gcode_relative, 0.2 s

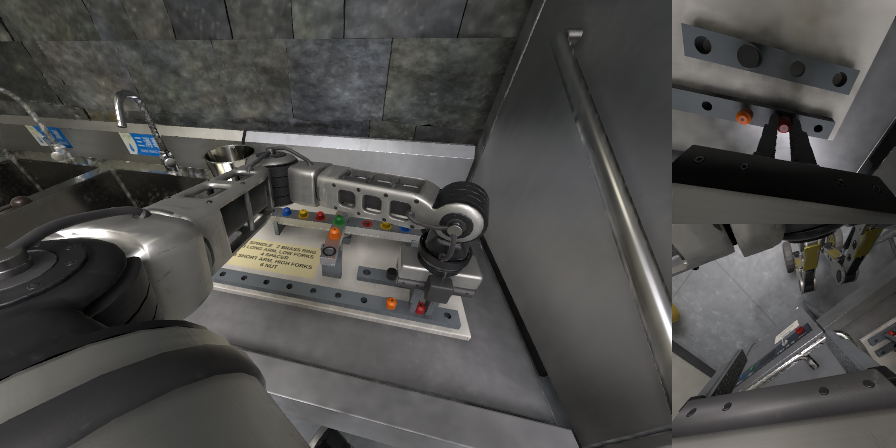R 211 -280 296, 0 0 -100, 0 100 0, 110. L 381 85 44, 0 0 -100, 47 -88 0, 17. Base. Head 40 38. Camera 106 56 413, 60 51 -62, 64 -77 0

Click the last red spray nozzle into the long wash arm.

T2 G91 G1 X1.2 Y1.8 Z16.8 A0.0 B0.0 C0.0 S0.1
